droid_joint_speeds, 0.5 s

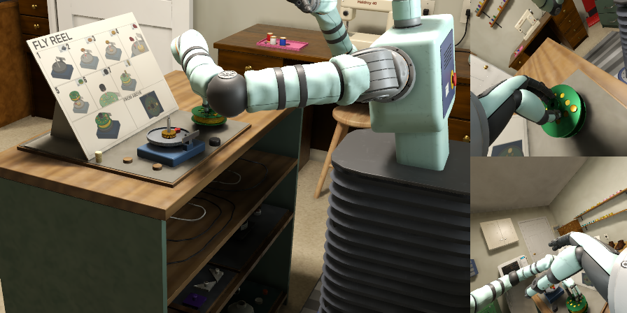R joints 43 43 5 133 -95 56 -139, 384 -83 332, -33 93 -14, 85 36 40, 81, tips 13 -10 103, 18 89 104, 3 90 105. L joints 78 56 -56 93 127 -78 -16, 534 108 69, -1 0 -100, -8 100 0, 20, tips 13 -23 104, 21 -55 105, 5 -55 105. Torso joints 188. Camera -154 1488 601, 37 -84 -40, -91 -42 3

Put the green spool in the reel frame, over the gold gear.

[0.00, 0.00, 0.00, 0.00, 0.00, 0.00, -0.01, 0.00, 0.000, 0.000, 0.000, 0.000, 0.000, 0.000, 0.000, 0.000, 0.000, 0.06, 0.59, -0.08, 0.54, -0.64, 0.38, 1.33, 0.94, 0.000, 0.000, 0.000, 0.000, 0.000, 0.000, 0.000, 0.000, 0.000, 0.000]
